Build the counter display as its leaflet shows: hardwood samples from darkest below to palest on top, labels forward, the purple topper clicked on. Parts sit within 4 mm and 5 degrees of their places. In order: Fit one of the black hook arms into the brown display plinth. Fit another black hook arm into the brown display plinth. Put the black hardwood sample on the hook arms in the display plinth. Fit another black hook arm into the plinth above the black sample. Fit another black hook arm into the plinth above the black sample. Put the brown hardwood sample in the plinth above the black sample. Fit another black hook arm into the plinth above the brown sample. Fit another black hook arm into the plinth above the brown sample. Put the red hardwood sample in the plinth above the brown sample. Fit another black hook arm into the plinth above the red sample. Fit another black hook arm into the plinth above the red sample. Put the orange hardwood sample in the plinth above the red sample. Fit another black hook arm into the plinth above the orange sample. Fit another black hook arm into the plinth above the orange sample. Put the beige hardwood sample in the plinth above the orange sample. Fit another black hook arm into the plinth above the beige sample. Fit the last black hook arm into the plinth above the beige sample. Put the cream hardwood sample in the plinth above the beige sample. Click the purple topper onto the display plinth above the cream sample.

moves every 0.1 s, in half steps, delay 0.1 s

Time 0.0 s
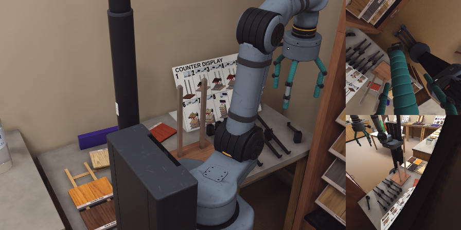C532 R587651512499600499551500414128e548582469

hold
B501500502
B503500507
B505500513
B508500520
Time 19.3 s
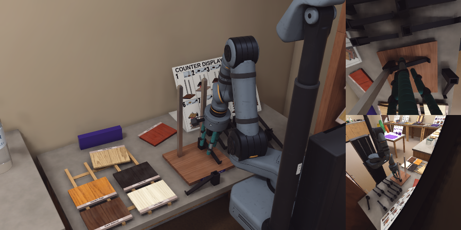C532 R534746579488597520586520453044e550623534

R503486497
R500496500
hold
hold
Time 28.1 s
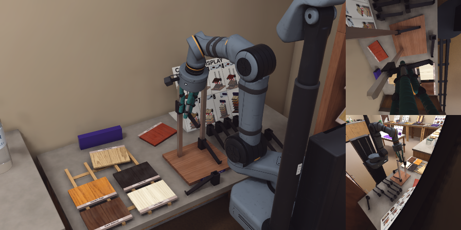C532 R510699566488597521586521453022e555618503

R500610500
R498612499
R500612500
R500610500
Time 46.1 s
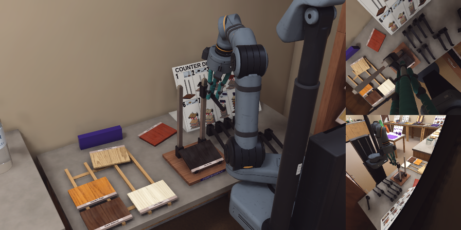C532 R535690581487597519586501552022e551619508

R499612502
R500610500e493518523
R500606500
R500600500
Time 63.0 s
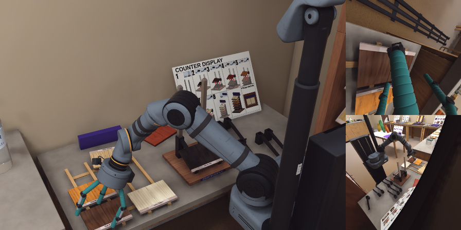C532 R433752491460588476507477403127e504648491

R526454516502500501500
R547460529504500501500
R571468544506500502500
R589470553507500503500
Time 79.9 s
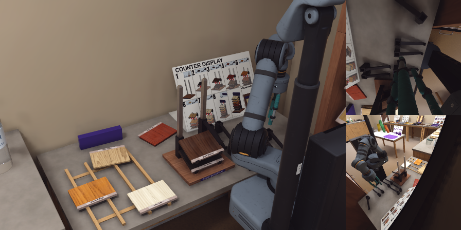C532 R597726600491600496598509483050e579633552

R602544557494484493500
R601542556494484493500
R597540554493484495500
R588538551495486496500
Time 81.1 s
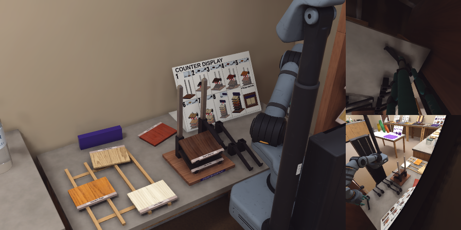C532 R635742622500599485600501504050e608656582

R497554497
R499546497
R499530497
R501512498500500500464
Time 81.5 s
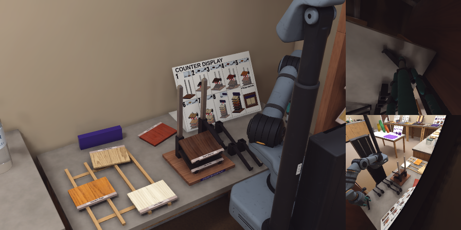C532 R634753621500599485600501504050e607662583

R500504500
R500504500
hold
hold
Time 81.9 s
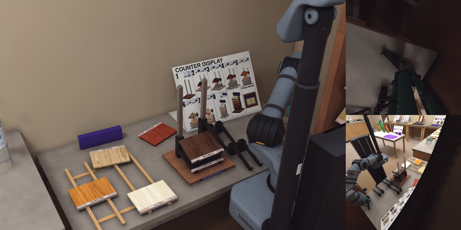C532 R634755621499599485600501504038e608663583

hold
hold
hold
hold
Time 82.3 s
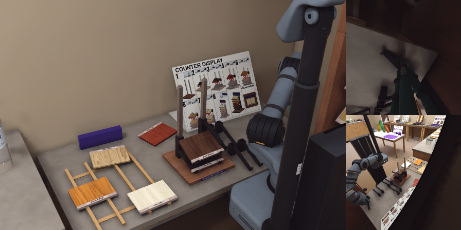C532 R634755621499599485600501504023e607662583

R500476500
R500450500500502500500
R495428496500506500500
R490422494500510500500
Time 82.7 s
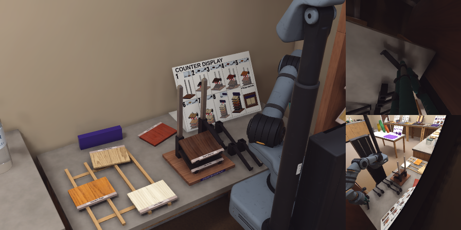C532 R634749621500599485600501504022e607659582

R477432487498524499500
R464444482497538501500
R455446478497548501500
R452442475499554502500
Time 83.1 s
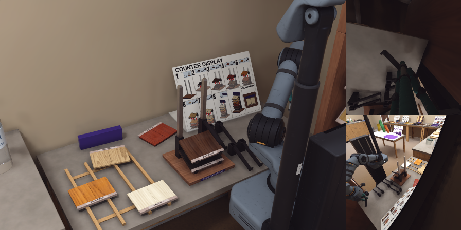C532 R630735618497599485599501486022e604651578

R450442474500556500500
R449440476498556499500
R449440476497556501500e469472469
R451440477497556501500e469476469
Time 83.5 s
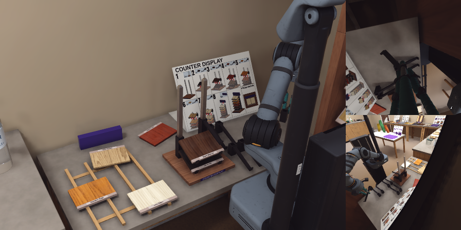C532 R619722613492599488585500447022e597642570

R452440475497556501500
R451438477497556501500
R453438478499554502500
R453440478499554502500
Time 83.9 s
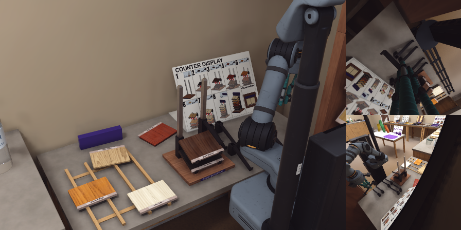C532 R608708608488599492555500416022e589636562

R453440478497556501500
R453440478497556501500
R455440478498554499500
R453438478498554499500
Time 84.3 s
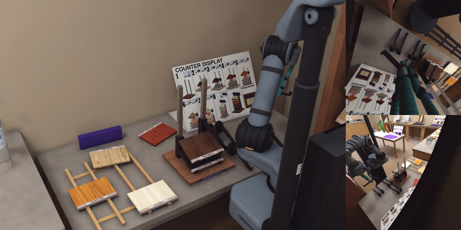C532 R598695603485599497515500401022e582630552

R453438478499554502500
R453438478499556502500
R453440478497556501500
R455440478497556501500
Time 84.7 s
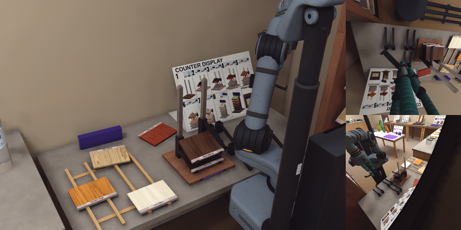C532 R588681597485599504473500404022e575625543

R452440479499556502500
R453440478500554500500
R455440478500554500500
R457444479499552502500
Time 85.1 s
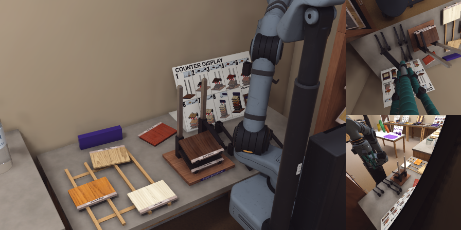C532 R578667592488599509436500423022e569622536

R465454484497542501500
R476468489497530501500
R489486496499514502500
R496496499499504502500
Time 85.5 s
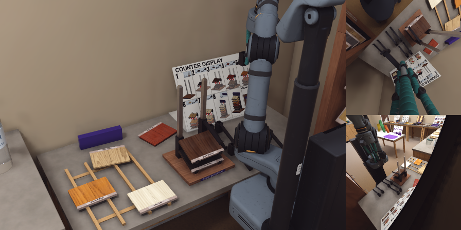C532 R570657589492599512415500448022e566621534

hold
hold
hold
hold
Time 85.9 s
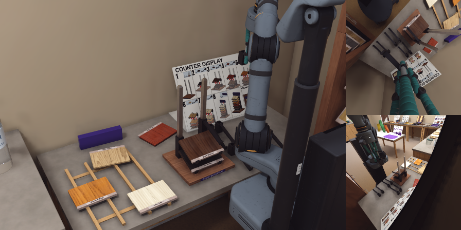C532 R570657588492599512414499450022e566621535

B500503500
B500512500
B500525500
B500537500
B500547500
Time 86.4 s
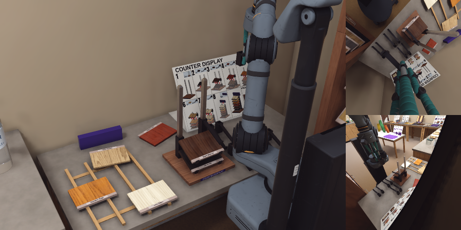C532 R566657586491599512414498450022e562621532

B499555500
B499560500
B500563500
B500562500
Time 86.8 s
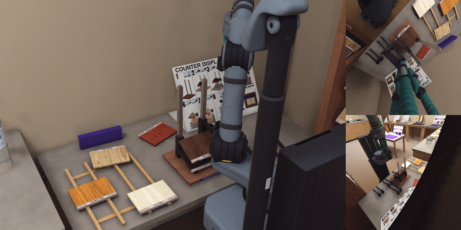C532 R546657574492599512414499449022e542621520

B500558500
R502500501 B499552501
B499544501
B500533500
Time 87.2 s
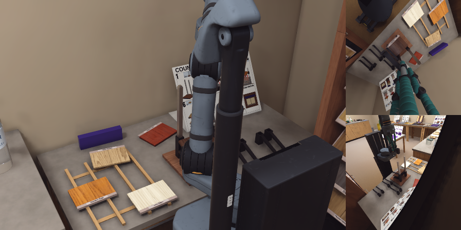C532 R523657561492599512414499449022e520621507

B500520500
B500508500
hold
hold
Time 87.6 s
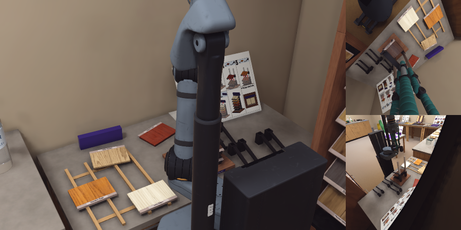C532 R514657555492599512414500449022e511621502

hold
hold
hold
hold
